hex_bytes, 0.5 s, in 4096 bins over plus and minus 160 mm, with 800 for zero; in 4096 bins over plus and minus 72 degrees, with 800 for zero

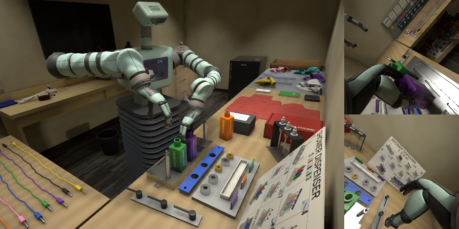R -56 263 563, 0 100 1, 71 0 -70, 67, tips 13 0 105, 20 79 105, 6 79 106. L 43 412 716, 1 100 -1, 58 0 82, 44, tips 13 -11 105, 20 -68 105, 5 -68 105. Base. Camera 544, -2 40 92, 100 6 0

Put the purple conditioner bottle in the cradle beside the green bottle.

8008008008008008002D38008008008008008008008008008028008098008008002B57E99BB83680E6DB8148016C1824800800800
